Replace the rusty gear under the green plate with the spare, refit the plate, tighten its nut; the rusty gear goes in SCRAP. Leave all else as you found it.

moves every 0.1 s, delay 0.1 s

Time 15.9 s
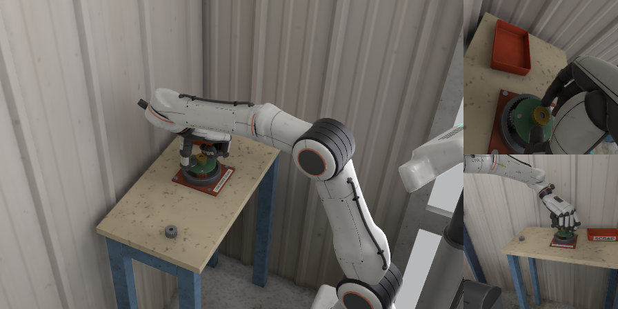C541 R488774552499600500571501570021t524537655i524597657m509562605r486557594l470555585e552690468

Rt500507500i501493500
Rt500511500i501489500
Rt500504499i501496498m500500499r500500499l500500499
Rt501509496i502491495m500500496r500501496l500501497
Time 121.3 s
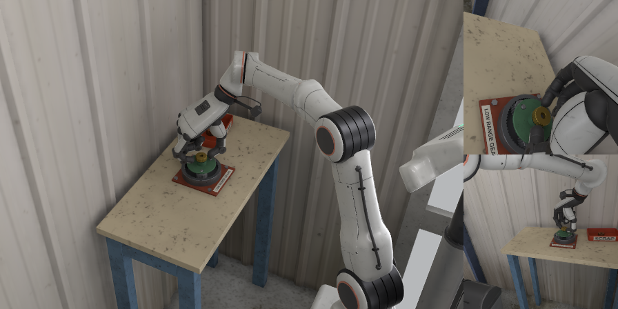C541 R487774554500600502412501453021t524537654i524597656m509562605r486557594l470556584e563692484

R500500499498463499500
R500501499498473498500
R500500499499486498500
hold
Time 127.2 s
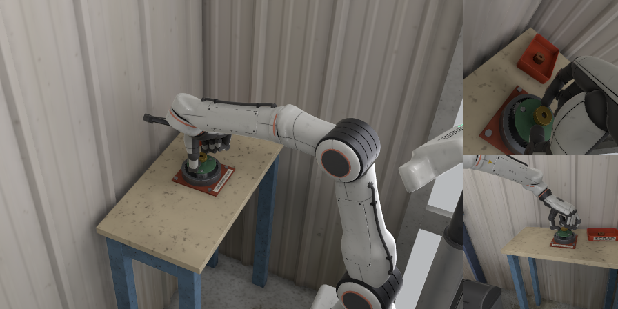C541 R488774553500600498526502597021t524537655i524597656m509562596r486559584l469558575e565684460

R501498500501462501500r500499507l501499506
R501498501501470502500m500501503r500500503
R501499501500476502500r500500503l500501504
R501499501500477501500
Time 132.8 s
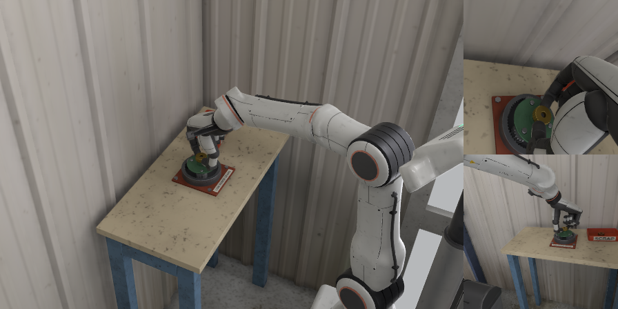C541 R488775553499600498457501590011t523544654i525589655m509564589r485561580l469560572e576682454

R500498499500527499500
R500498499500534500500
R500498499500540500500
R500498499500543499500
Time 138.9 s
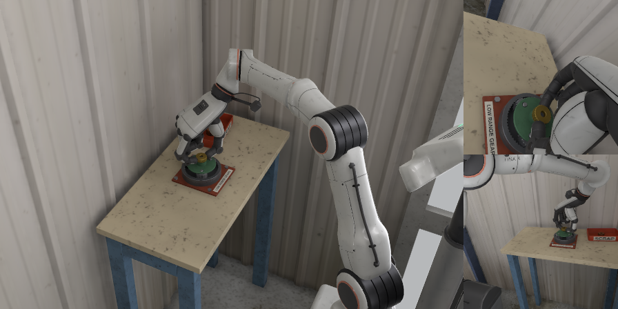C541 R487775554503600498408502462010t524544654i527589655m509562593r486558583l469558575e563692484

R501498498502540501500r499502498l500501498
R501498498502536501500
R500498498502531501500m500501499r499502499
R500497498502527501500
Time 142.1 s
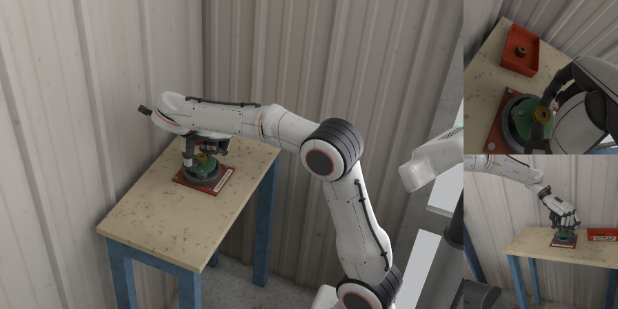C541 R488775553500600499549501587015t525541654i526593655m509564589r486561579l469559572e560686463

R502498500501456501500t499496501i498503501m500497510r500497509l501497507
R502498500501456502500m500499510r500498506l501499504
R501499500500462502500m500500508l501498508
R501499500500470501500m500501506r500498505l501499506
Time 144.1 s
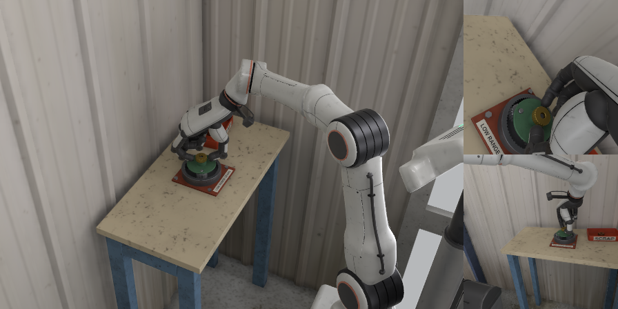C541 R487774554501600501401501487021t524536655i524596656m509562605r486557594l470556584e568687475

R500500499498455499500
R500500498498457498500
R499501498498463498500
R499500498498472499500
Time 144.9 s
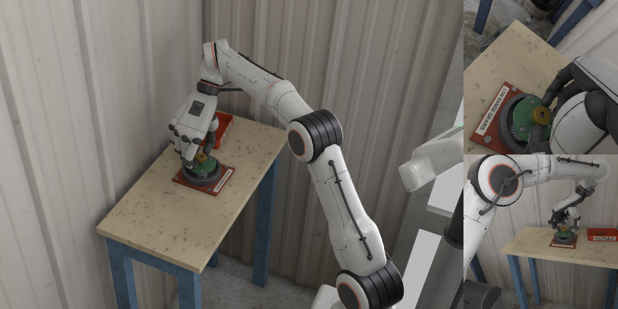C541 R486774553500600501453501412021t524537655i524596656m509562605r486557594l470556584e552705497

Rt500504500i500497500
Rt500509500i501491500
Rt500501500i500499500
Rt501505498i501495498m500500498r500501498l500500498
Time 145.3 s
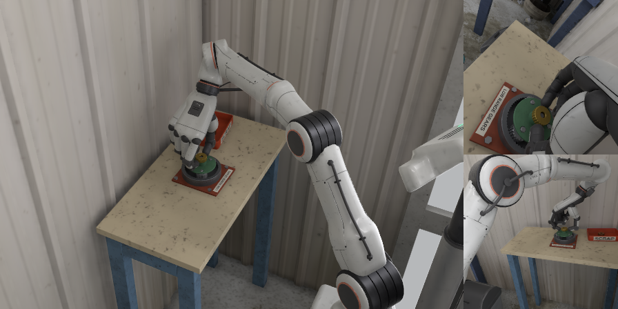C541 R486775553500600500453500412016t524540655i524593656m509562605r486557594l470556584e552705497

Rt501513494i502489494m500500495r500500496l500500496
Rt502522491i503480490r500500496l501500496
Rm500500495r500500496l501501496
R500498498t503522491i504481491m500500496r500500496l501501496
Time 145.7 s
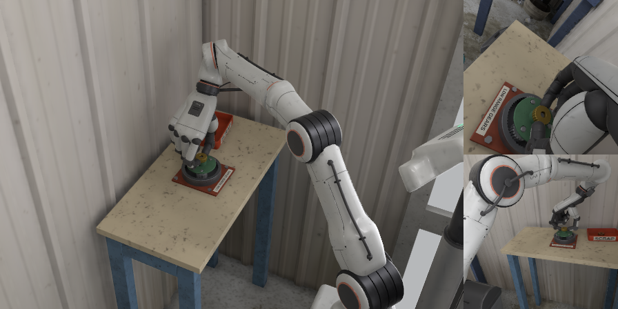C541 R486775554500600500453500412011t524543653i525589654m509562601r486557590l470556581e552705498

R500498498500502500500m500500496r500500496
R500498499500513500500m500500496r500501496l500501497
R501498499500525500500m500500496r499501496l500501497
R502498499500536500500m500500496r499501496l500501497
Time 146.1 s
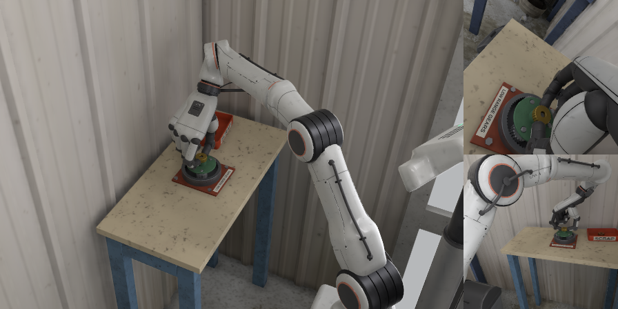C541 R486775554501600500441500419010t524544654i527589655m509562595r486557585l470557576e556701494

R501499499501542501500m500500496r499501496l500501497
R501498499502546501500
R501498499502547501500m500501497r500502498l500501498
R501498499502543502500
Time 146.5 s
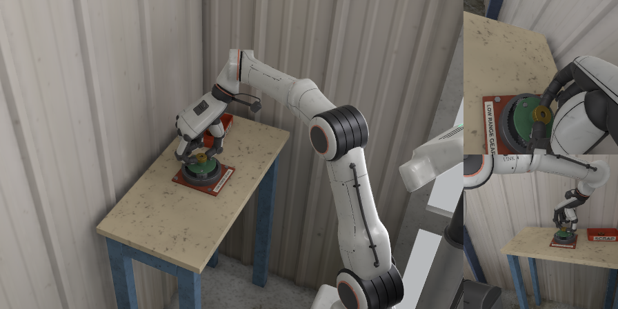C541 R487775554502600499407502462010t523544654i527589655m509562591r486558581l469558573e564692483

R501498498502539502500
R501498498502537501500m500501500r499502499
R501498499502532501500
R500498499502527501500
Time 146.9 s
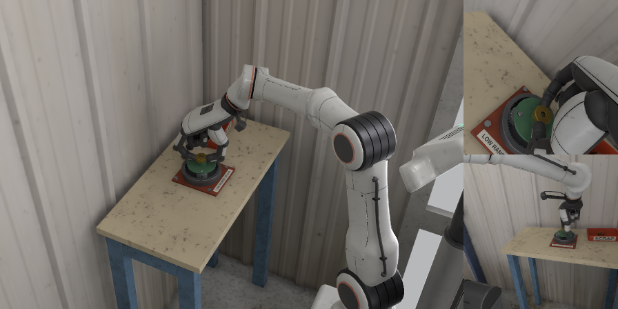C541 R487775554501600498403501523010t523544654i527589655m509563589r486560580l469559572e572684467

R501498498501525500500
R501498498501524500500
R500498499501523500500
R500498499501522499500
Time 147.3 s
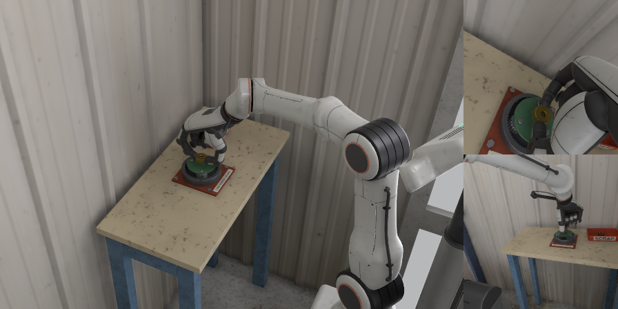C541 R488775554500600498421501562010t523545654i527589655m509564589r485561579l469559572e576682457

R500498498502522499500t506521490i502481491
R500498498502522500500
R500498499501522500500
R500498499500523499500
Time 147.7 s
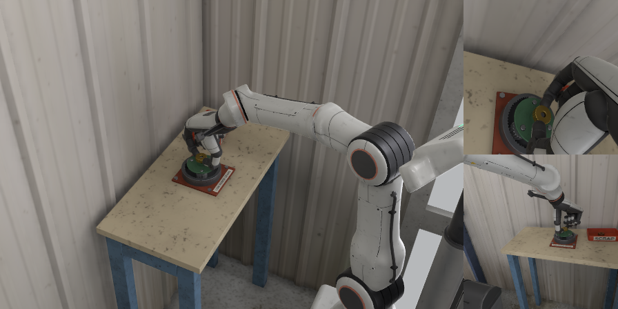C541 R488775553499600499443501582010t524545654i525589655m509564589r485561579l469559572e577681455

R500498498501523499500
R500498499501524499500
R500498499501528499500
R499498498500535499500
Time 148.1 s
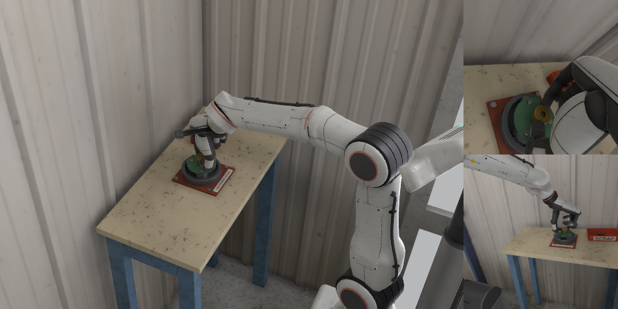C541 R488775553499600499480501598010t526545654i525589655m509564589r485561579l469559572e573682455

R499498498500540500500
R499498499500544499500
R499498499500545499500
R499498499500539499500
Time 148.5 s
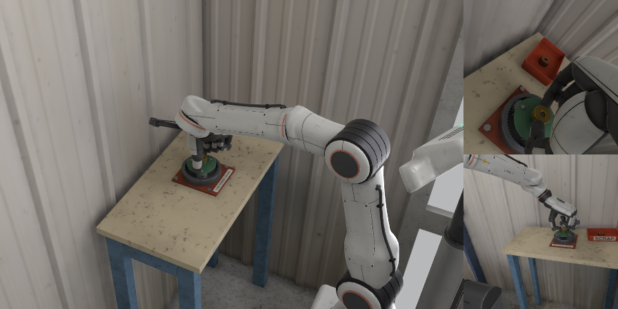C541 R488775553498600499533501595011t526544654i525589655m509564589r485561579l469559572e564684460

R500498499499529499500
R500498500499517499500
R500498500
hold
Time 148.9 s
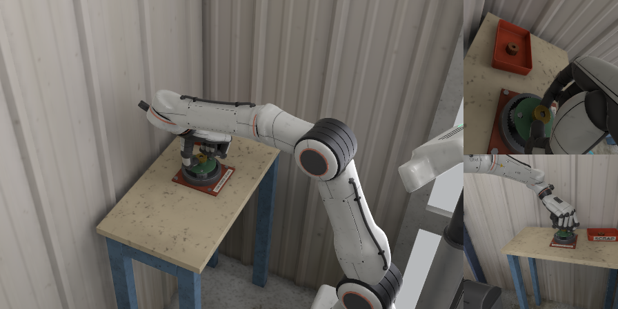C541 R488775552499600500571501571011t526544654i525589655m509564589r485561579l469559572e553690467

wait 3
R501497501
hold
hold
Rt501511496i502490496
R501497500500499500500t500499500i500499500
R501497500500498500500i500501500
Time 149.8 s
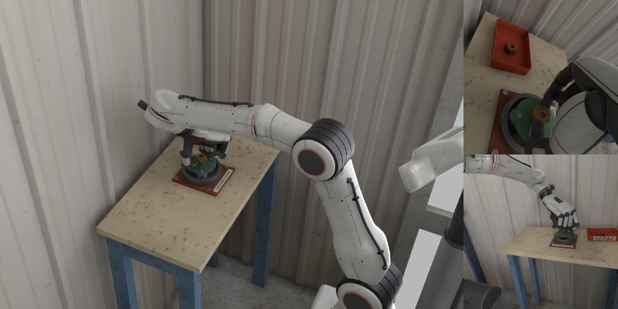C541 R488775552499600500571500570011t525544654i525589656m509564589r485561579l469559572e552690468

R500498500500496500500t501499499
R501498500500487500500t500499499i500502499
R501498500500476500500t500498499i500502499
R502498501500465501500t498495501i499505500m500499506r500498505l501498504
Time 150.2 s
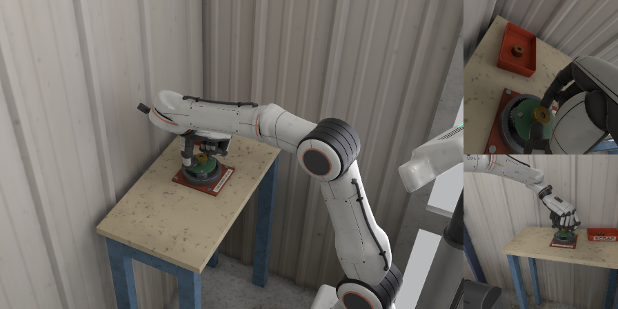C541 R488774553500600500560500580015t526541654i525592655m509564589r485561579l469559572e554689466

R502499501500457501500t498494501m500498510
R502499500501455501500t498497501i499503501m500497511r500498510l501498509
R501499500501457501500m500500508r500499507l501498506
R501499500501462501500m500500506r500500505l500500505
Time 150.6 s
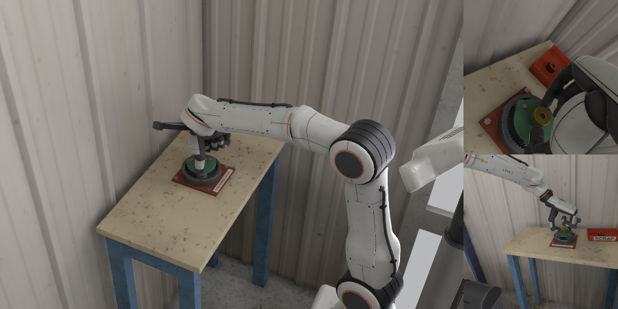C541 R488774553501600499500501600021t524536655i524596656m509561600r485558587l469557579e568683458

R501499500500471501500m500501504r500500503l500500502
R501499500500475501500r500500503l501500503
R501499501500476502500l501500502
R501500501500477501500m500500501r500499502l501500502
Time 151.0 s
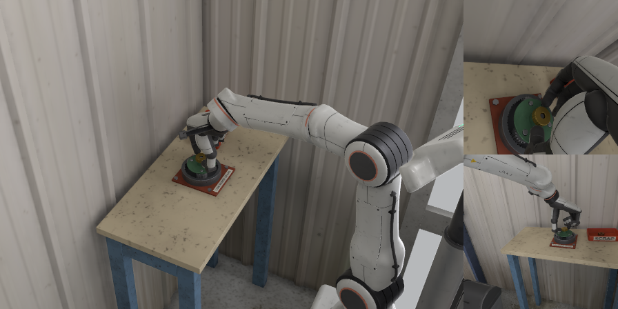C541 R488774553501600499456501590021t523537655i524597656m509562605r486558592l469556583e575682455

R501500500500478501500l501500501
R500500500500479501500
R501500501500479501500
R500500500499478501500
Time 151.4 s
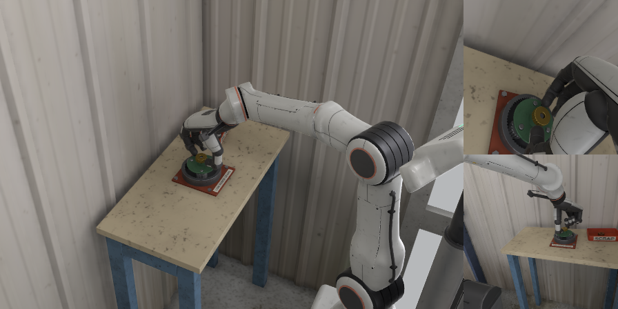C541 R488774554501600500429501570021t523537655i524597656m509562605r486557594l470556585e576682456

R500500500499477501500
R500499501499476501500
R500500500499475501500
R500500500499474501500
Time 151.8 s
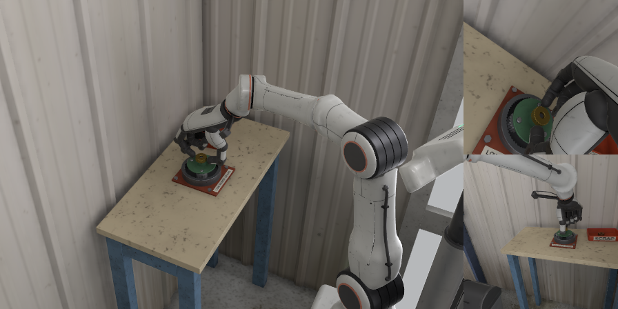C541 R487774554501600500409501541021t523537655i524597656m509562605r486557594l470556585e575683461

R500500500499470500500
R499500499499466500500
R499501499499462500500
R499501499499458500500
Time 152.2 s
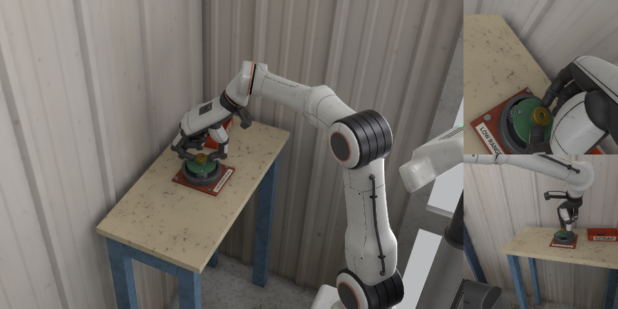C541 R487774554501600501400501494021t523537655i524597656m509562605r486557594l470556585e570686471

R499500499498455499500
R500500499498455499500
R500501499498457499500
R500501498498463498500
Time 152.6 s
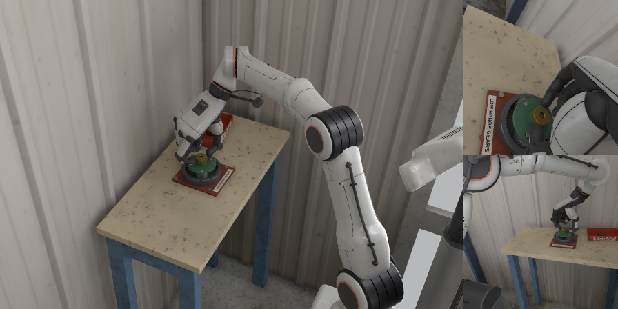C541 R486774554499600502432501427021t523537655i524597656m509562605r486557594l470556585e558699492

R499501498498473498500
R499500498498485499500
hold
hold
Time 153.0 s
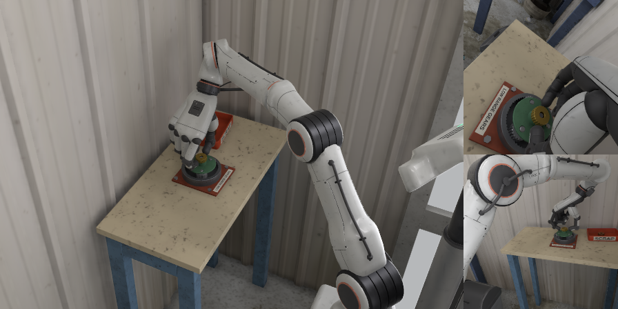C541 R486774553499600501453500412021t523537655i524597656m509562605r486557594l470556585e553705497

R501500499
hold
hold
R501500498
hold
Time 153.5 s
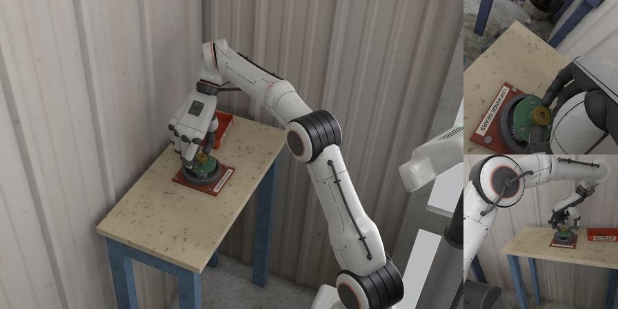C541 R486774553500600500453500412021t523537655i524597656m509562605r486557594l470556585e552706498

hold
Rt500501500
Rt501506500i501494500
Rt501511500i501489501
Rt500503499i500497499m500500499l500500499
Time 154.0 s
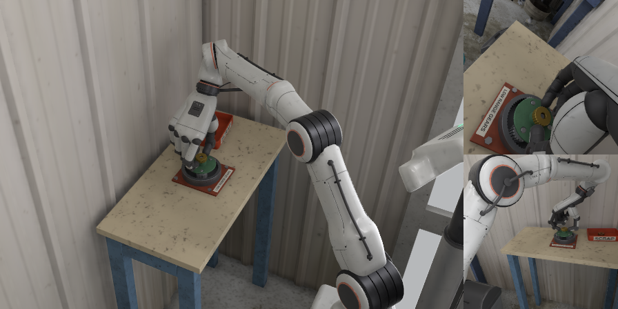C541 R486775553500600500453500412017t524540655i524594656m509562605r486557594l470556585e552705497

Rt501508496i501493496m500500496r500500497l500500497
Rt502516492i503487491m500499495r500500496l501500496
Rt503521491i504482491m500500495r500500496l501501496
R501498499500508500500i503484492m500500495r500500496l501501496
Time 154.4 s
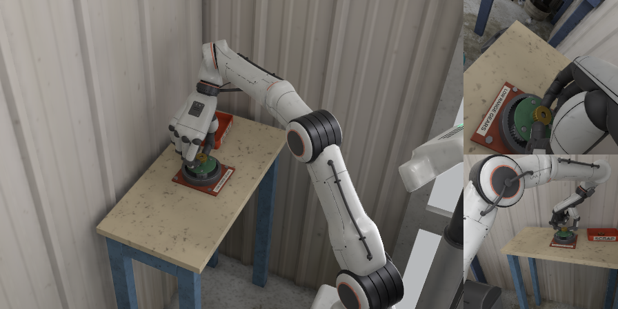C541 R486775553500600500453500412010t524544653i525589654m509561601r486557590l470556581e552705498

R501498499500519500500t503522491i503481492m500500495r500501496l501501496
R501498499501531500500m500500496r500501496
R501498499501540500500m500500496r500501496l500501497
R501498499501544501500m500500496r500501496l500501497
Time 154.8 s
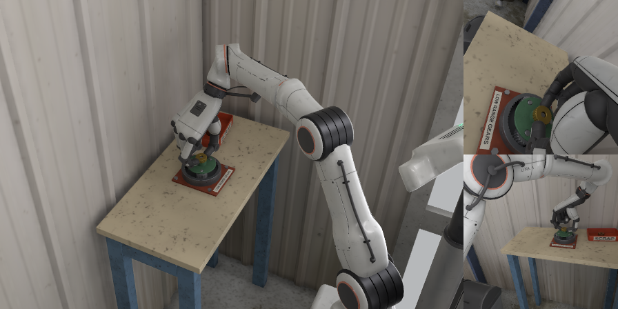C541 R487775554502600500426501433009t524544654i525589655m509561595r486558586l470557577e557700493

R501498499501547502500
R502498499502546502500m500501497r500501497l500501497
R502498499502542501500
R501498499502538501500m500502498r499502498l500501498
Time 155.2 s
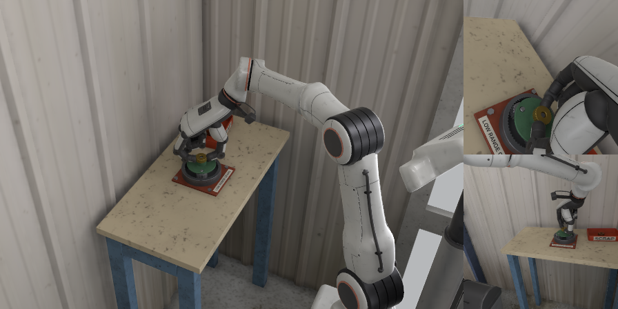C541 R487775554502600498400501495010t524544654i525589655m509562591r486559582l469559574e568688476

R501498499502533501500
R501498499502529501500
R501498499502526500500m500501499r500502499
R501498499501525500500
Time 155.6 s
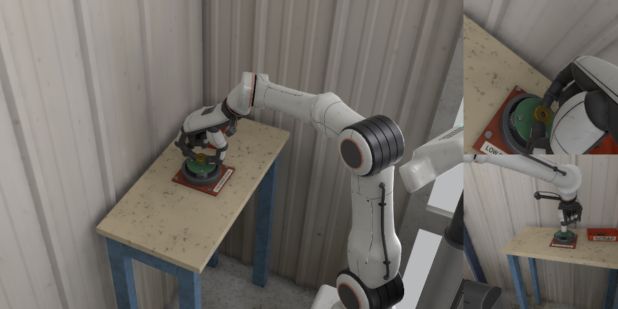C541 R488775554500600498409501542010t524544654i525589655m509564590r486560580l469559572e574683463

R501498499501524500500
R501498499502522500500
R501498499501522499500
R501498499501522499500
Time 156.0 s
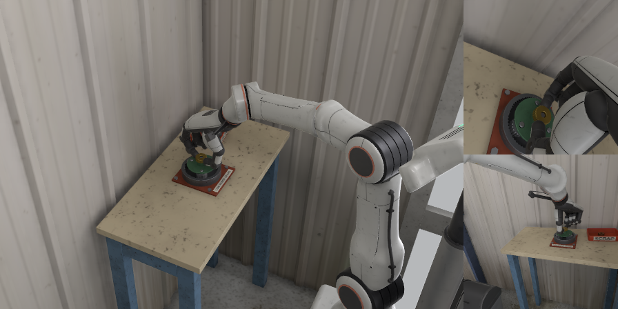C541 R488775553500600498433501574011t525545654i525589655m509564589r486562580l469559572e576682456

R501498499501522500500
R501498499501523500500
R501498499501524499500
R501498499501524499500
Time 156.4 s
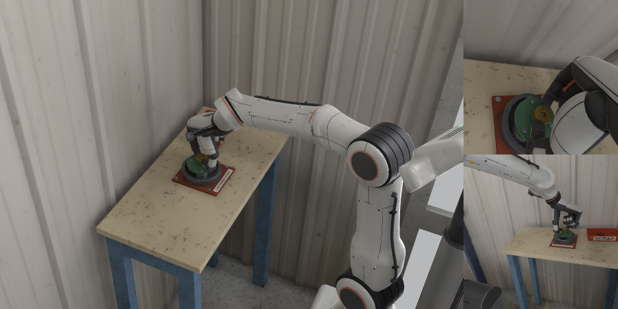C541 R488775553499600499462501592011t525545654i525589655m509564589r486562580l469559572e576682454

R501498499500525500500
R501498499500531500500
R501498499500537499500
R500498498500542499500
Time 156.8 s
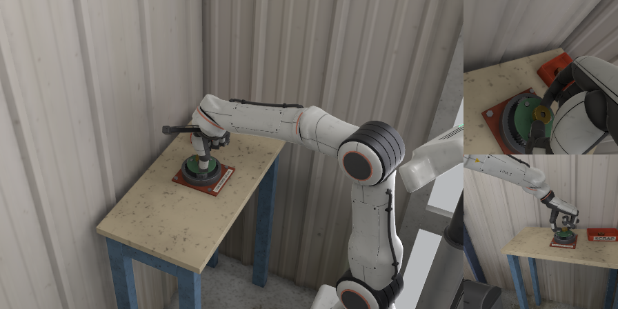C541 R488775553498600499508501600011t525545654i525589655m509564589r486562580l469559572e570683458

R500498498500545499500
R501498499500542499500
R501498499499534499500
R501498499499523499500
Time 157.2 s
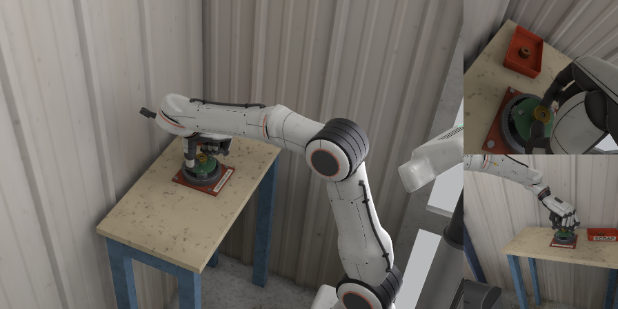C541 R488775552499600501564500576011t525545654i525589656m509564589r486562580l469559572e555688466

R501499499499510499500
R501498499499502500500
hold
hold
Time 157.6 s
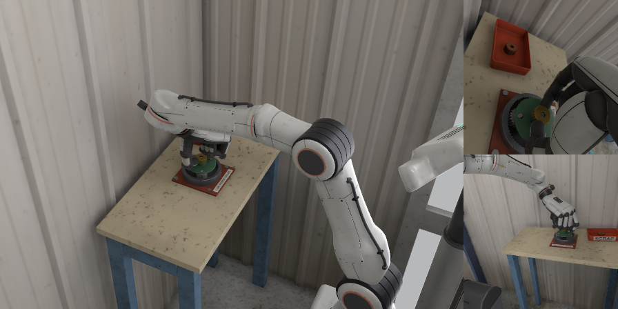C541 R488775552499600500572500570011t525545654i525589656m509564589r486562580l469559572e552690468

R501498500500499500500t501511495i502490496
R501498500500498500500t500500501i500499500
Rt500499500i500501500
R501499499500496501500t500499500i500501500
R501499500500487500500t500499499i500502499
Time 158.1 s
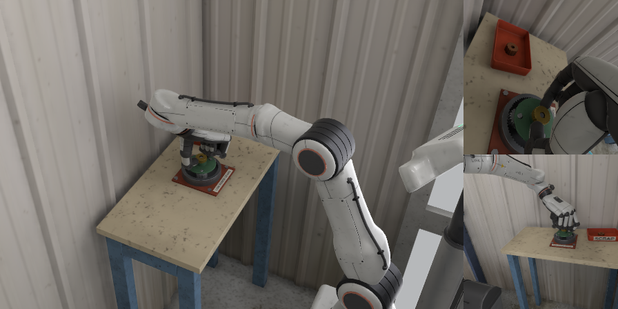C541 R488775552500600500570500571014t526542655i525591656m509564589r486562580l469559572e552690468

R502499500500476500500t500498499i500502499
R502499500500465500500t498494500i499505500m500498506r500497504l501498504
R501499500500457501500t498493500m500497510r500498504l500498504
R501499501500456501500t498496500m500497511r500497509l501497508
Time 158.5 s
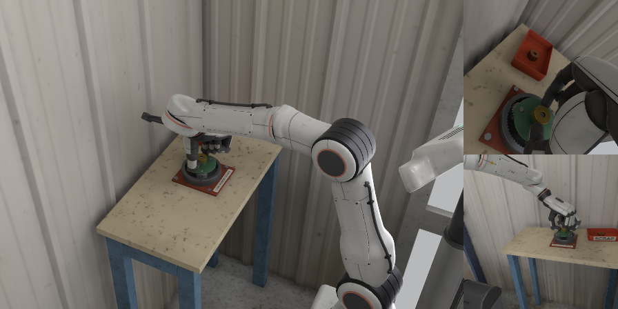C541 R488775553500600499526501597020t525537655i524595656m509562594r486559583l469558575e565684460

R501498501501457501500m500500509r500499506l500499505
R501498500501462501500t500501500m500501506r500499504
R501498500501470502500m500501504r500500503l501500502
R500499501500475502500r500500503l501500502
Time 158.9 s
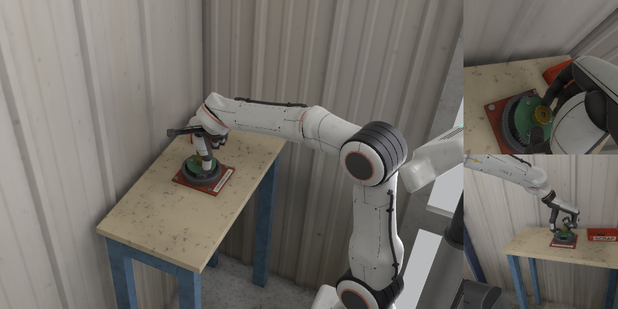C541 R488775553501600499475502597022t524536655i524596656m509562604r486558589l469556580e573682456

R500499501500477501500l501500502
R501499501500477501500m500500501r500500503l500500503
R501499501500478501500r500499502
R501499501500478501500r500499502
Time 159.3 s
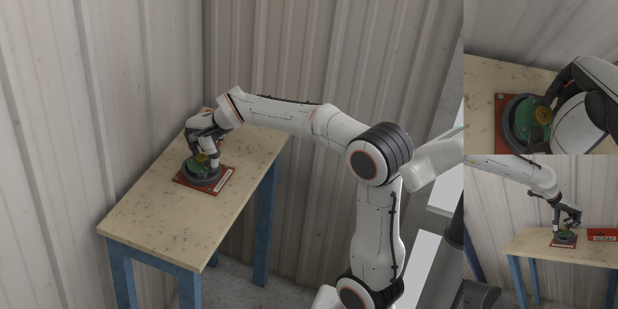C541 R488775553501600499443502582021t524536655i524596656m509562605r486558592l469556583e576682455

R500499501500479501500l501499501
R500499500500479501500
R500500500500477501500
R500499501500476501500
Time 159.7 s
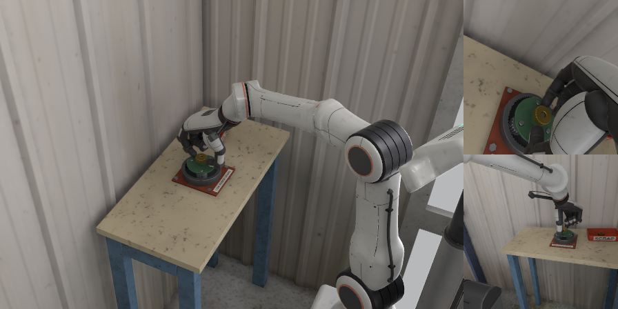C541 R488775553502600500417501555021t524536655i524596656m509562605r486557594l470555585e575682458

R499499501499475501500
R499499500499475501500
R500500500499474501500
R500500500499475501500
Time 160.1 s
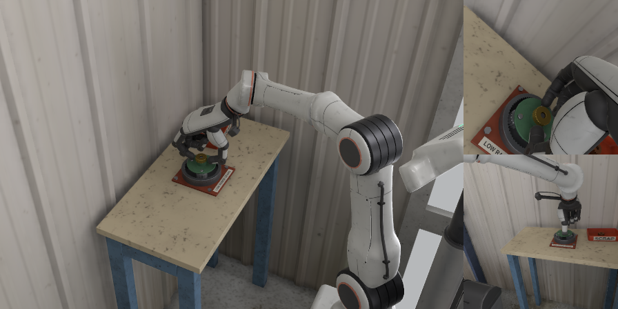C541 R487775554501600500403501525021t524536655i524596656m509562605r486557594l470555585e573683464

R500500501499485501500
R500499500
hold
hold
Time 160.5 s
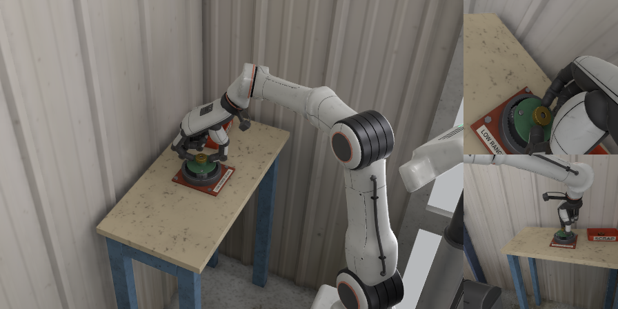C541 R487775554500600500400500506021t524536655i524596656m509562605r486557594l470555585e571685470

Rt500503500i500497500
Rt500509500i501492500
Rt500501500i500499500
Rt501506498i501495498m500500498r500500498l500501498
Rt501513494i502489494m500499495r500500496l501500496
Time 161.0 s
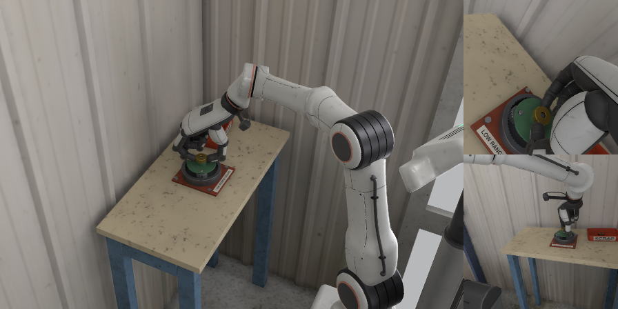C541 R487775554500600499400500507015t524541655i524593656m509562605r486557594l470555585e571685470

Rt503522490i504480490r500500496l501501496
Rt502521491i503482491m500500495r500500496l501501496
Rt502521492i503481492m500500495r500500496l501501496
R500498499500502500500r500500496
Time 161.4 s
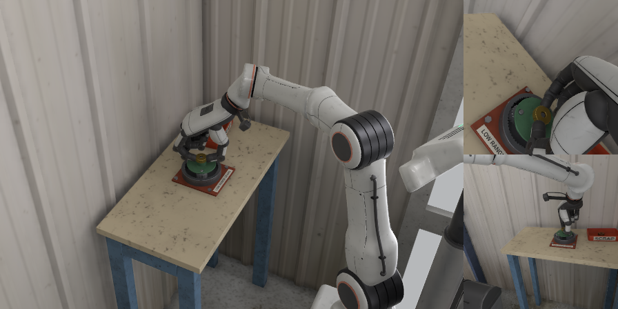C541 R487775554500600499400500507010t524544653i525589654m509562598r486557588l470557579e571685470

R500498499500513500500m500500496r500501496l500501497
R501499500500523500500t503521491m500500496r500501496l500501497
R501499500500526500500
R501499499501525499500m500500496r499501496l500501497
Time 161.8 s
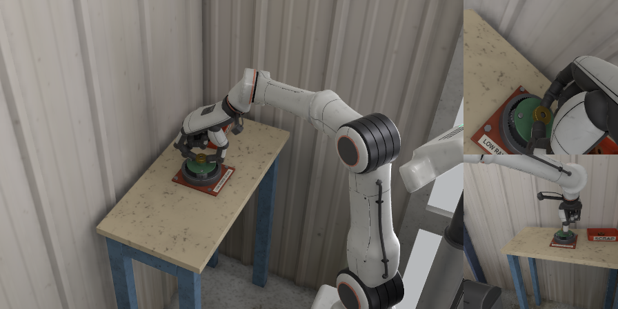C541 R487775554500600498406501534009t524544654i525589655m509561593r487558583l470558575e573683464

R501499499501524499500
R501499499501524500500m500501497r499501497l500501498
R501499499501523500500m500502498r500502498
R501499499500522500500
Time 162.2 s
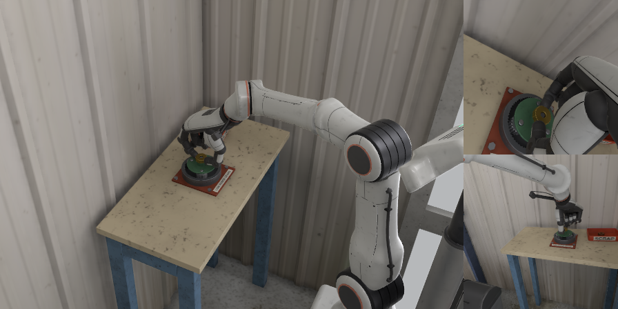C541 R488775553500600499422501563009t524545654i525589655m509562590r486558580l469559573e576682458

R501499499500521500500
R501499499500521500500i504481491r499502499l500501499
R501499499500523499500
R501499499500524499500
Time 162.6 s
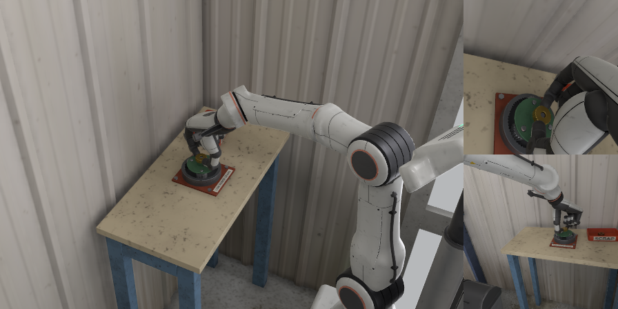C541 R488775553500600498450501587010t524545654i526589655m509563589r486561579l469560572e576681455

R500499499501524500500
R500499499501524500500
R501499499500529499500
R501499499499536499500
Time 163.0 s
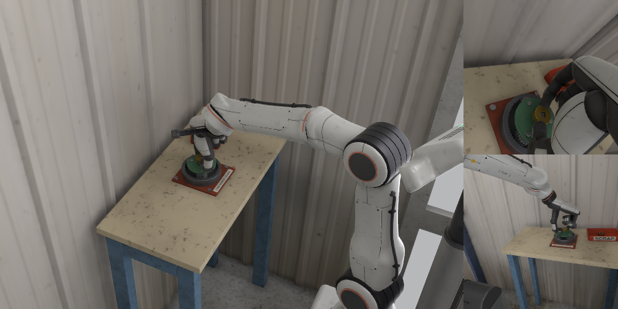C541 R488775553499600499481500598010t522545654i527589655m509563589r485561579l469560572e575682455

R501499499500541499500
R501499499500544499500t508520490m500501500
R501499499499545499500
R501499499499540500500
